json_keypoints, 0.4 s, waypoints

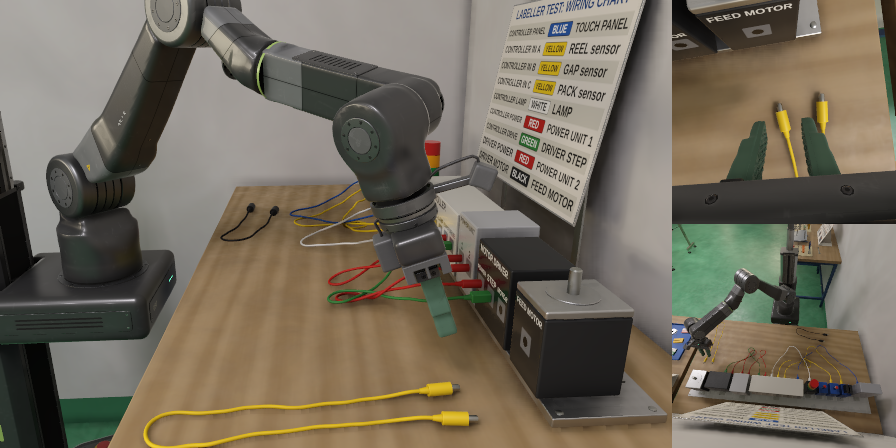R 609 -479 956, 33 -3 -94, -8 -100 0, 30. Base. Camera 455 -1025 1242, 6 95 -30, 100 -7 -1
{"arm": {"points": [569.2, -475.5, 1069.3, 611.4, -453.8, 956.2, 607.3, -504.1, 956.3]}, "base": [0.0, 0.0, 0.000]}

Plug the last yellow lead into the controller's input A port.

{"arm": {"points": [555.3, -524.3, 1015.7, 598.3, -503.4, 902.8, 593.0, -553.6, 902.8]}}
